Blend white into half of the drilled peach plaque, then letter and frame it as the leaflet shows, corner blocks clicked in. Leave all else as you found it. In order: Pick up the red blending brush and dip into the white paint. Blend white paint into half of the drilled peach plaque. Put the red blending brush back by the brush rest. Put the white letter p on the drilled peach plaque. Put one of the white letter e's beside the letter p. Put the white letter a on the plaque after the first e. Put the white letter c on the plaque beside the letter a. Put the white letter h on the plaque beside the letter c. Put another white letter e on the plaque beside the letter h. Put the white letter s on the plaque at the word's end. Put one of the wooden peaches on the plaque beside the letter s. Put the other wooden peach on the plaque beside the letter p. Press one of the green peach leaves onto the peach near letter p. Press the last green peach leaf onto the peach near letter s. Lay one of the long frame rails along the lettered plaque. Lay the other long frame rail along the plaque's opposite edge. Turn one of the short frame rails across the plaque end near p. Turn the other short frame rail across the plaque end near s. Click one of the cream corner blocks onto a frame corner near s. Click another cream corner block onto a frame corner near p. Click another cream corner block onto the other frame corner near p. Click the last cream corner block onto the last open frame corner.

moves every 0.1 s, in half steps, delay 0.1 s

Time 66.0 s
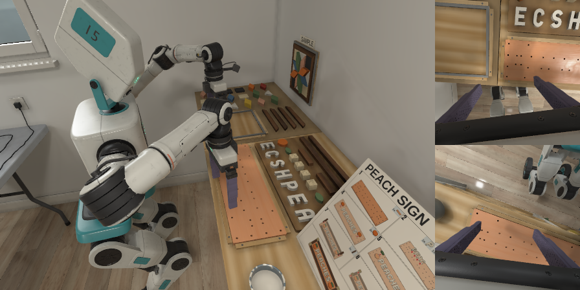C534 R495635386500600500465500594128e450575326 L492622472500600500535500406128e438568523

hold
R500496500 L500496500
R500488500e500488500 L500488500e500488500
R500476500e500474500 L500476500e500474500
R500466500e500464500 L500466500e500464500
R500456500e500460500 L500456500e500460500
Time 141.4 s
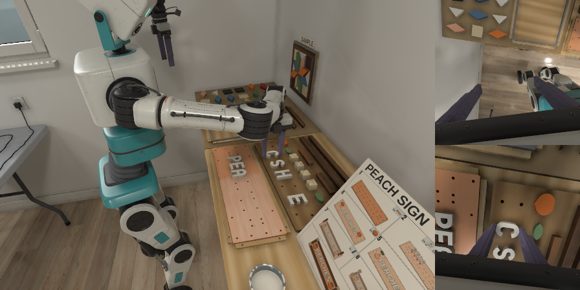C534 R545657455500600500599500515055e518576387 L434581551500600500542500409128e373548577

hold
R500490500
R500478500
R499466498
R491462492e501476484
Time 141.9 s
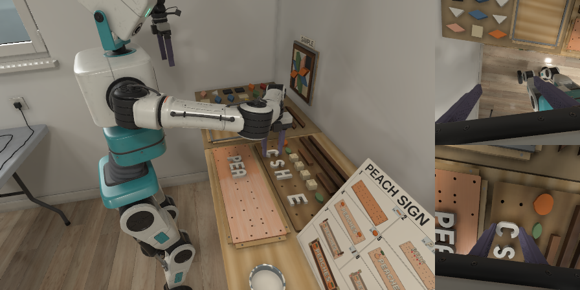C534 R545654455500600500599500515055e518575386 L434581551500600500542500409128e373548577

R472474469e496480458
R451488444e490486433
R437496430e482496419
R432498426e476498418
R429500426e470496417
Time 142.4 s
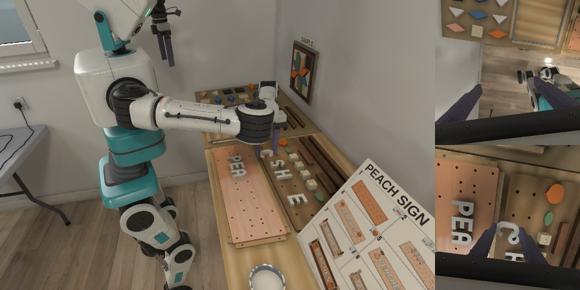C534 R535649445501600500599499515055e516571373 L434581551500600500542500409128e373548577

R428502424e467492422
R430502423e460494420
R433502428
R443508440
R458514457
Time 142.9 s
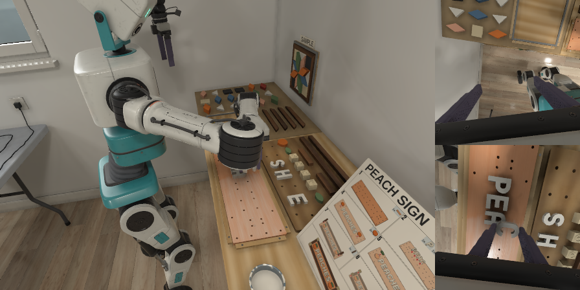C534 R515649423501600500599499515055e503570348 L434581551500600500542500409128e373548577

R478520474
R492522489
R498516497
hold
hold
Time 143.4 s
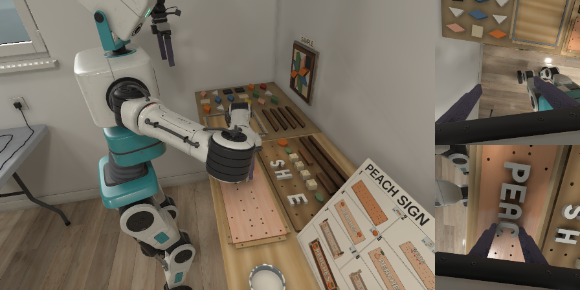C534 R510654418500600500599500515055e501571345 L434581551500600500542500409128e373548577

hold
hold
R501504502
R501508502
R500510500
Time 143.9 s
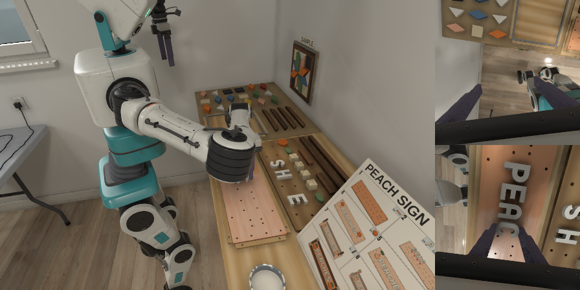C534 R511654418500600500599500515055e501572345 L434581551500600500542500409128e373548577

R500510500
R500510500
R500508500
R500508500
R500506500
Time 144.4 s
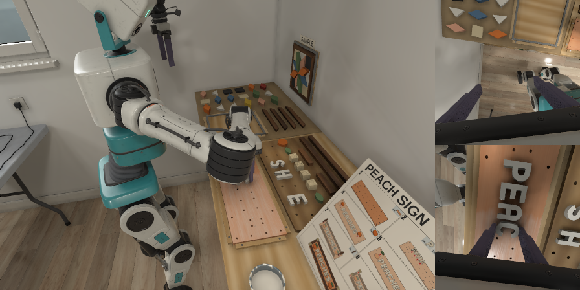C534 R511657418500600500599500515055e502572346 L434581551500600500542500409128e373548577

hold
hold
R500502500500500500511
hold
hold
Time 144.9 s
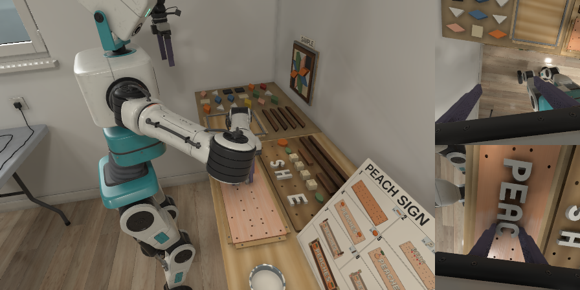C534 R511657418500600500599500515055e502573346 L434581551500600500542500409128e373548577

hold
hold
hold
hold
hold
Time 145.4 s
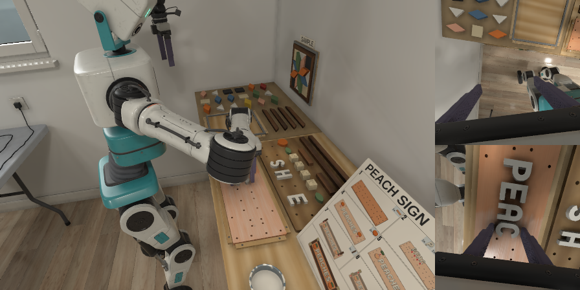C534 R511658418500600500599500515066e502573346 L434581551500600500542500409128e373548577

R500484500
R503466500
R512448503
R528442504
R563462508
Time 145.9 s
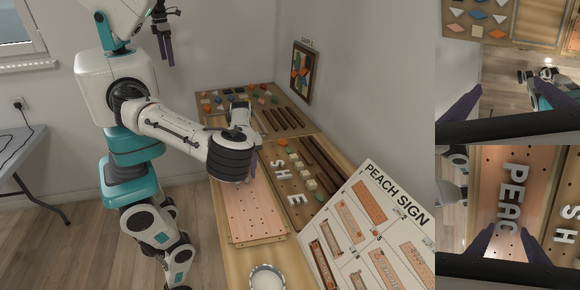C534 R513649419500600500599500515066e501570345 L434581551500600500542500409128e373548577

R592486513e522490526
R606498515e528494537
R608500517e528496541
R602502516
R592508513
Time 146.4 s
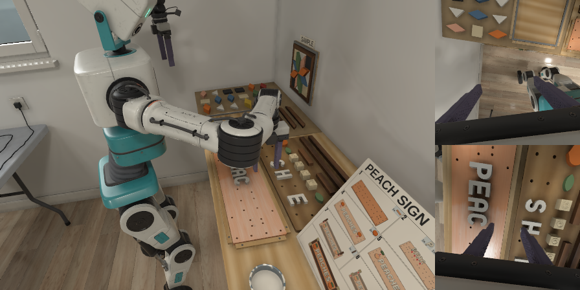C534 R535646422499600500599501515066e507568353 L434581551500600500542500409128e373548577

R562520509
R530526503
R509518498
R503508500
hold
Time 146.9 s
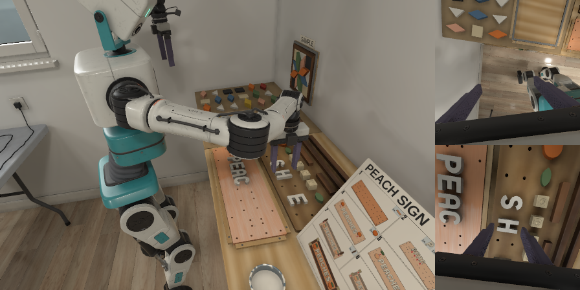C534 R549650424499600500599501515066e511570361 L434581551500600500542500409128e373548577

R500500500
hold
hold
hold
hold
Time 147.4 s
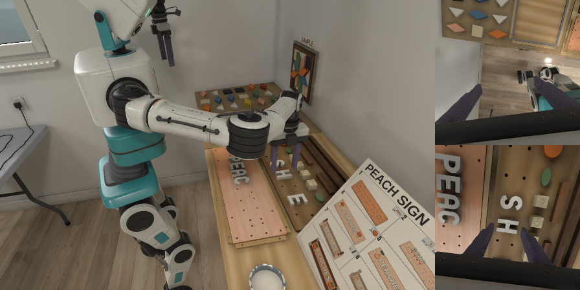C534 R549650424500600500599500515066e511570361 L434581551500600500542500409128e373548577

hold
R499514498
R499528498
R500534500500502500500
R500532500
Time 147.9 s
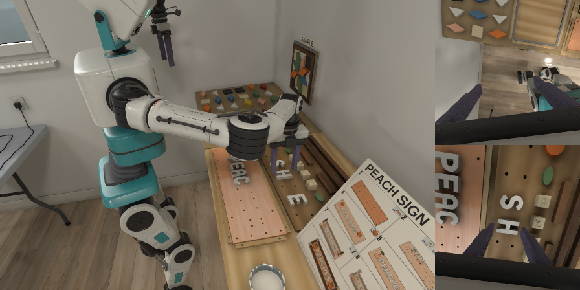C534 R549654424500600500599500515066e511572361 L434581551500600500542500409128e373548577

R500520500
hold
hold
R500498500500500500477
hold
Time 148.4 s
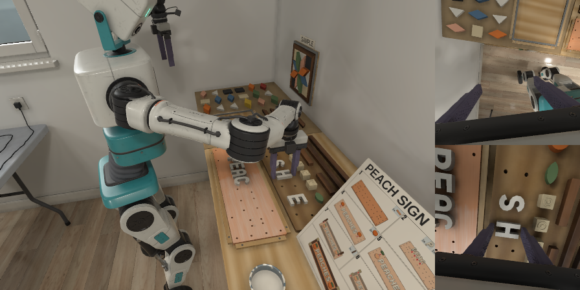C534 R549657424500600500599500514066e511573361 L434581551500600500542500409128e373548577

R500500500
hold
hold
hold
hold
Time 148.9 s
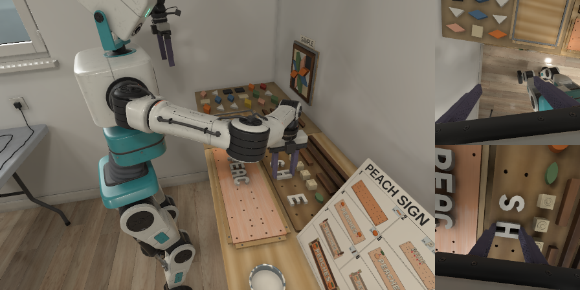C534 R549657424500600500599500514055e511573361 L434581551500600500542500409128e373548577

hold
R500490500
R500478500
R496466498
R488462494
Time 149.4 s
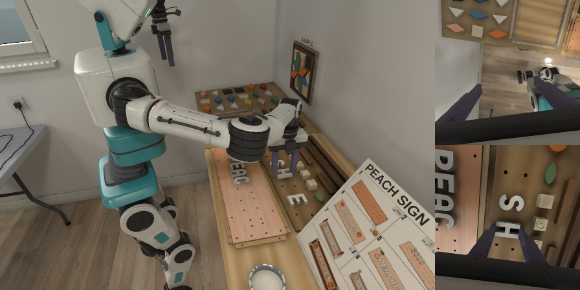C534 R549655424500600500599500514055e511572361 L434581551500600500542500409128e373548577

R460472483
R429488468
R411496462
R404500459
R404502459
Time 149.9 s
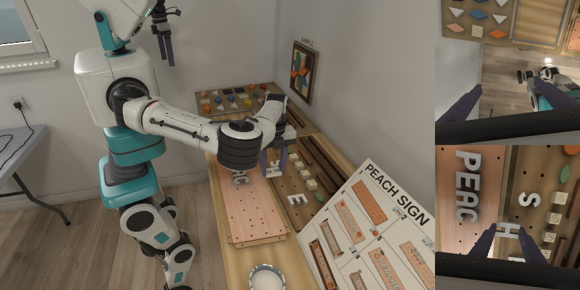C534 R533649417501600500599499514055e502570346 L434581551500600500542500409128e373548577

R407502460
R422506466
R441514474
R466520485
R486524495
